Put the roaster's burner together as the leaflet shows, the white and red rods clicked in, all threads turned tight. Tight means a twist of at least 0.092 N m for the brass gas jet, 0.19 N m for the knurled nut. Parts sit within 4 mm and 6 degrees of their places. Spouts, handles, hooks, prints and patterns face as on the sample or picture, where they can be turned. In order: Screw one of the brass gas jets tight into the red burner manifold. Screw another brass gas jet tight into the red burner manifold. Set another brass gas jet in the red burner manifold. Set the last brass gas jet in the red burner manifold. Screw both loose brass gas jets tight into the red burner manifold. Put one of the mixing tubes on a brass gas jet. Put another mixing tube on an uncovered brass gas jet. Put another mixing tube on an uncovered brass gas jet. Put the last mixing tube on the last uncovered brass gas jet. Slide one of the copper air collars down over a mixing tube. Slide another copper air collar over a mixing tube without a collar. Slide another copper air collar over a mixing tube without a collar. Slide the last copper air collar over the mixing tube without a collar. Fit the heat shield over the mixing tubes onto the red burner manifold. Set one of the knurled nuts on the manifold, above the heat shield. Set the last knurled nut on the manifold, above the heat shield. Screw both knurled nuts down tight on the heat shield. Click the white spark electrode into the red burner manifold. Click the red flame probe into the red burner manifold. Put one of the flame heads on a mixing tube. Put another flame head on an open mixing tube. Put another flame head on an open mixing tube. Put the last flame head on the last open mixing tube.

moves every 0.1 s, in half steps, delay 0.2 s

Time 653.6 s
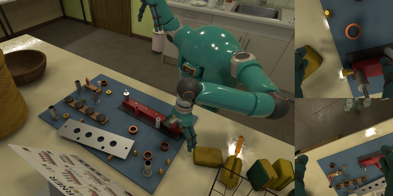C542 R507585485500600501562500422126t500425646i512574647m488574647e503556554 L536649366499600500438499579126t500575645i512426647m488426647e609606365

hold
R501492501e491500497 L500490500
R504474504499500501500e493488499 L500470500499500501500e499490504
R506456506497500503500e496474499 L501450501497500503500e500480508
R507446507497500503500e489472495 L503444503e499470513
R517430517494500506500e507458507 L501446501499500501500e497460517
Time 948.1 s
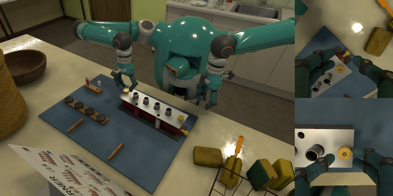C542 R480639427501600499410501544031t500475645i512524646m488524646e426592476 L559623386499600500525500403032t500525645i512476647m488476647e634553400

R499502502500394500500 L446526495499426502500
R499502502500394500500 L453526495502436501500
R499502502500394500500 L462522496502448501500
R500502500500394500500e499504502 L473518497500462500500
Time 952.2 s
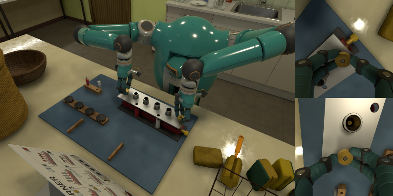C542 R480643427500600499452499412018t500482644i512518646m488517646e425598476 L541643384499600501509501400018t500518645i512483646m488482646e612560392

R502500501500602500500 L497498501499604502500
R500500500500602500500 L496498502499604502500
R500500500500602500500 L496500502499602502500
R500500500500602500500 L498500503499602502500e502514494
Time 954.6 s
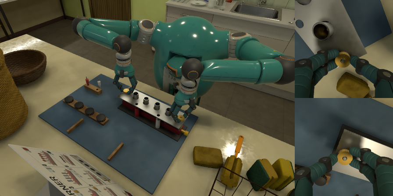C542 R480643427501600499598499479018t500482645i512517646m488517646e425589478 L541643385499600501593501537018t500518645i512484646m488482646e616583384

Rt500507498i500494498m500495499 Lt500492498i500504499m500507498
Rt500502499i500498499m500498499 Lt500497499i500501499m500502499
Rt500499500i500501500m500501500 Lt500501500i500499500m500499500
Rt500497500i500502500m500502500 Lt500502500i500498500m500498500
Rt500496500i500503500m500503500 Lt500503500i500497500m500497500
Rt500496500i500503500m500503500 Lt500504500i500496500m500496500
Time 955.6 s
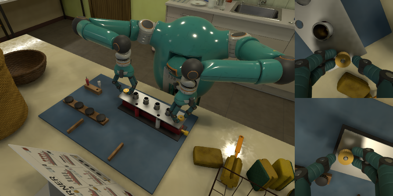C542 R479643427501600499598499479028t500477645i512522647m488522647e425589478 L541643385499600501593501538029t500523645i512478646m488477647e616583384

R500486500500466500500t500498501i500501500m500501500 L500486500500466500500e499482504
R499490497500436500500t500499500 L499490502500436500500t500501500e498480503
R499494497500410500500 L499494502500410500500e498482503
R501498498500400500500 L499498502501398498500
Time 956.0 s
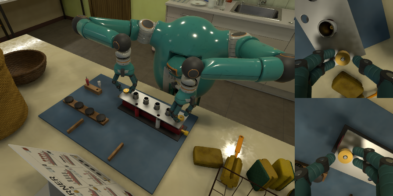C542 R479641427501600499600499498031t500476646i512524647m488523647e426587479 L541641385499600500584501554031t500524645i512476646m488477647e616582384

R501496498499398502500 L499496502501396498500
R503498499499396502500 L497498501500396500500
R503498499500394500500 L497498501498396499500e496480507
R503498499500394500500 L497498501500396500500
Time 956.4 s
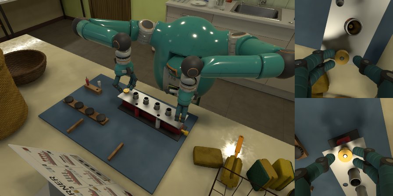C542 R479640427500600499575500567031t500475645i512524647m488524647e425589478 L541641385499600501524499597031t500525645i512476646m488476647e616578385

R501498498500396500500 L497498501500396500500
R502500501500396500500e499502497 L498498499500396500500e496482507
R502498501499394502500 L499498497500396500500
R502498501499394502500 L498498499500396500500
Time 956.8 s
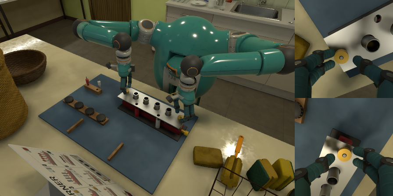C542 R480640426501600499505500600031t500475645i512524647m488524647e426591477 L540640385499600501448499585031t500525645i512476646m488476647e615575386

R502500501500396500500 L501500498500396500500
R502500501500396500500 L499498497500396500500e496476509
R502500501500394500500 L501500498500396500500
R501500503500394500500 L500500500500394500500
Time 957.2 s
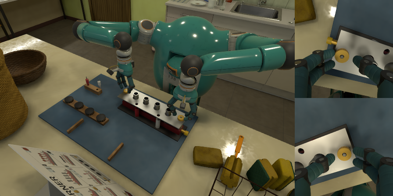C542 R480640427501600499432501574031t500475645i512524647m488524647e425592476 L540640385499600500403499524031t500525645i512476646m488476647e615571387

R499502502500396500500 L501502498501396498500
R500500500499396502500e500504500 L501500498501396498500e493478510
R499500502499396502500 L501500498500396500500
R501502503500394500500 L502500501498396499500
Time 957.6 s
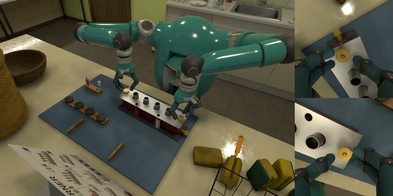C542 R480640427501600499400501503031t500475645i512524647m488524647e425595476 L540640384499600500415500448031t500525645i512476646m488476647e614567389

R499504502500394500500 L502504501501396498500
R497502501500394500500 L500502500500396500500e492476512
R499502502500396500500e500504500 L503502499500396500500
R500502500500396500500 L503502502500396500500
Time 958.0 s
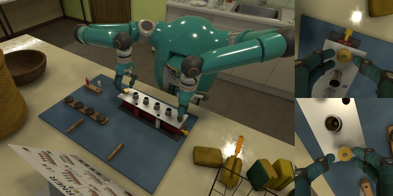C542 R480640427501600499428500431031t500475645i512524647m488524647e425596476 L540640384499600500477500403031t500525645i512476646m488476647e612562391

R498500499499396502500 L502500501500396500500
R498504499500394500500 L502504501501396498500
R497504501500400500500 L500504500500400500500
R498510499499424502500 L500508500498424499500
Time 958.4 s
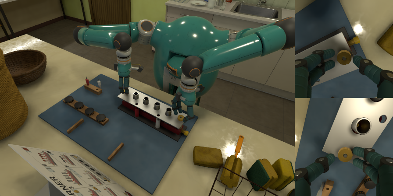C542 R480641427501600499498499400031t500475645i512524647m488524647e425598476 L541641385499600500553501415031t500525645i512476646m488476647e611557394

R500514500499450502500 L502512501500452500500
R500510500500476500500 L500510500500476500500
hold
R500500500500500500500
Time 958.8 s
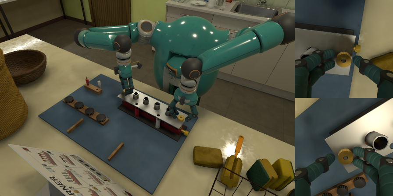C542 R479643427500600499545499411031t500475645i512524647m488524647e425601475 L541643385499600500586501449031t500525645i512476646m488476647e609554396

hold
Rt500504500i500495500m500495500 Lt500496500i500503500m500504500
Rt500512500i500488500m500488500 L501500498t500488500i500511500m500512500
Rt500512500i500488500m500488500 Lm500512500
Rt500503499i500497499m500498499 Lt500498500i500501500m500500499
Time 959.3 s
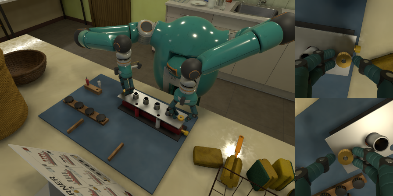C542 R479643427501600499547499412027t500477646i512522647m488522647e425602476 L541643385500600500587500452028t500523645i512477646m488478647e608554396

Rt500505497i500496497m500496497 Lt500498498i500498499m500502498
Rt500509495i500493496m500493496 Lt500493496i500502498m500505497
R500500500500506500500 L500500500500506500500t500491496i500505498m500507498
R500500500500542500500t500510496i500490497m500491497 L500500500500542500500
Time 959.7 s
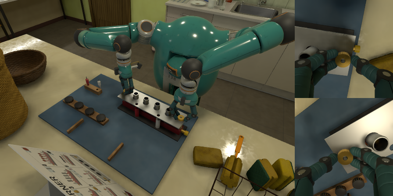C542 R479643427501600499547499412019t500482645i512519647m488518647e425602476 L541643384500600500587500452021t500520646i512481646m488482646e609554396

R502498501500582500500e499488502 L498500499500582500500t500490496i500506498m500509497e508516488
R502498501500600500500 L498498499502600501500
R502500501501602498500 L498498499500602500500t500490497
R502498501501602498500 L497500498500602500500
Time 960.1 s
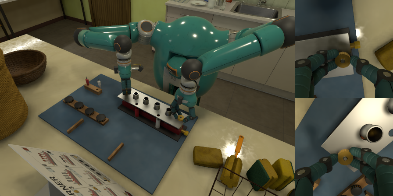C542 R480643427500600499508499400018t500482645i512518646m488517646e425601476 L541643384500600500561500421019t500519645i512483645m488482646e609556395

R502498501500602500500 L497500501500602500500
R500500500500602500500e501486503 L497500501500602500500e507518490
R500500500500604500500 L497500501500602500500
R500500500500604500500 L497500501502602501500
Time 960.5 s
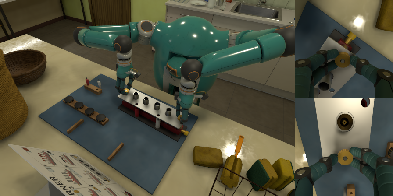C542 R480643427500600499437500422018t500482645i512518647m488517646e425599476 L541643384500600500489500401019t500519645i512483645m488482646e612562392

R500500500501602498500 L497500501502602501500
R500500500501602498500 L498500503500604500500e504516493
R500500500500602500500t500507498i500494498m500495499 L498500503500604500500
R500500500500602500500t500508498i500493498 L498500503500602500500
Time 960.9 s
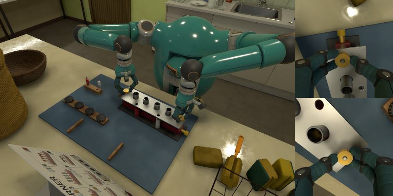C542 R480643427501600499401501489018t500482645i512518647m488517646e425597476 L540643384499600500422500437019t500518645i512483645m488482646e613567389

R500500500500602500500t500510497i500492498m500494499 L499500504500602500500
R500500500500602500500t500508497i500494498m500495498 L499500504500602500500e504514493
R498500499500604500500e502484501 L501500503502602501500
R497500501500604500500 L501500503500602500500
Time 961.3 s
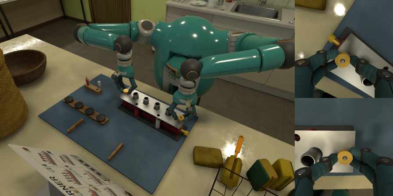C542 R480643427500600499415501553019t500482645i512518647m488517647e425596476 L540643384500600500400500500019t500518645i512483646m488482646e614571388

R497500501498602499500t500509497i500493498 L501500503500602500500
R497500501498602499500t500508497i500494498m500496499 L502500504500604500500
R497500501500602500500 L502500504500604500500
R499500502501602498500t500509497m500495499 L503500502500602500500e502510497
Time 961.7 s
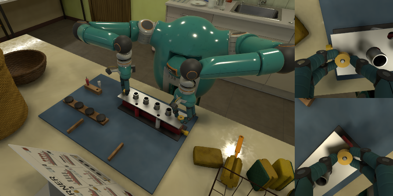C542 R480643426500600499486501599019t500481645i512518647m488517646e425593477 L540643385499600500435499576019t500518645i512483646m488482646e614574387

R499500502501604498500t500510496i500493498m500493498 L502500501500602500500
R499500502500604500500t500511496i500492498 L502500501500602500500
R499500502500602500500 L503500499500602500500t500492497i500505499m500507498
R499500502500602500500i500492497e499488504 L503500499500602500500t500494498i500504499m500506499
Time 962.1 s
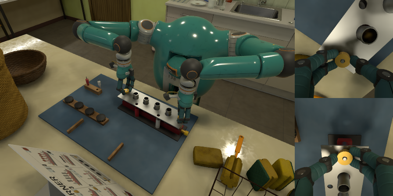C542 R480643426501600499560500580019t500482645i512518647m488517646e425592477 L540643385499600500507500600019t500518645i512483646m488482646e615577386

R498500503500602500500t500508497i500494498m500496498 L503500499500602500500
R499500502500602500500 L503500499500602500500e501508498
R499500502501596498500m500495498 L501500498500596500500m500506498
R499500502500560500500t500509497i500493498m500493499 L501500498500560500500t500492497m500507497
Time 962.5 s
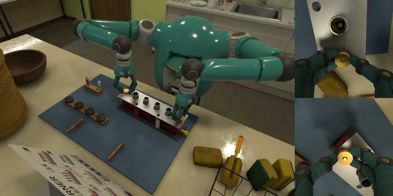C542 R479643427500600499599500516019t500482645i512518647m488518646e425590478 L541643385499600500574500567019t500518645i512482646m488482647e616581384

R499500502500522500500 L500500500500522500500m500507498
Rt500510496i500491497m500492497 L500500500t500494498m500506498
Rm500492497
Rt500508497i500493498m500494498 Lt500495498i500503499m500504499
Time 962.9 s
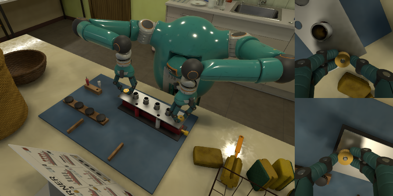C542 R479643427500600499598500479019t500482645i512518647m488518647e425590478 L541643385499600500593501536019t500518645i512482646m488482646e616582384

Rt500502500i500498500m500498500 Lt500498500i500501500m500502500
Rt500499500i500501500m500501500 Lt500501500i500499500m500499500
Rt500498500i500502500m500502500 Lt500502500i500498500m500498500
Rt500497500i500503500m500503500 Lt500503500i500496500m500497500
Rt500496500i500504500m500504500 Lt500504500i500496500m500496500
Rt500496500i500504500m500505500 Lm500496500
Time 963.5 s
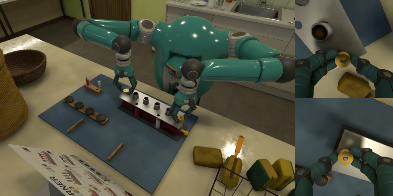C542 R479643427500600499598499480022t500480645i512520647m488520647e425590478 L541643385499600500593501536023t500521646i512481646m488480647e616582384

Rt500497500m500503500
Rt500498500i500501500 Lt500501500
Lt500501500i500499501
R501498498500498500500t500499500 L500498500500498500500
R501492498500484500500 L500492500500484500500
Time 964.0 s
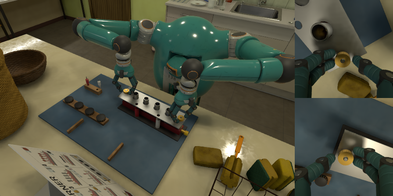C542 R479643427500600499598500480031t500476645i512524647m488524647e425590478 L541643385499600500593501536030t500524646i512477646m488476647e616582384

R500486500500466500500 L500486500500466500500
R500488500500436500500 L499490502500438500500
R500494500500410500500 L499496502500412500500e497482505
R501500498500398500500 L497500501500400500500
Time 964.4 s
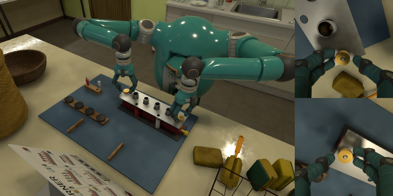C542 R479641427500600499600500499032t500475645i512524647m488524647e425589478 L541641385499600500585501553031t500525646i512476647m488476647e616581385

R501498498499396502500 L497498501500396500500
R501498498499396502500e501502496 L499500502501396498500
R501498498500396500500 L497496501500398500500e497480505
R501498498500396500500 L497496501500398500500
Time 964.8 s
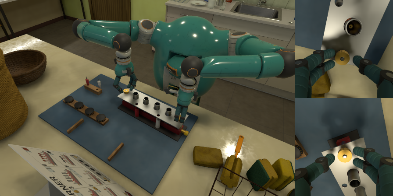C542 R479641427500600499573501568032t500475645i512524647m488524647e425591477 L541641385499600500526500597031t500525646i512476647m488476647e616578385

R502496501499396502500 L497496501500398500500
R502498501499396502500 L498500499500398500500e496482507
R503500499500394500500 L498498499500398500500
R502500501502396501500 L499498497500396500500
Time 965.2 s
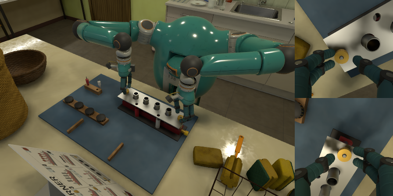C542 R480640427500600499504501600032t500475645i512524647m488524647e425592477 L540641385499600501451499587031t500525646i512476647m488476647e615574386

R502502501502396501500 L499502497500396500500
R502500501500396500500 L499500497500398500500e494478508
R502500501500396500500 L500500500501398498500
R501500503500396500500 L500500500498398499500
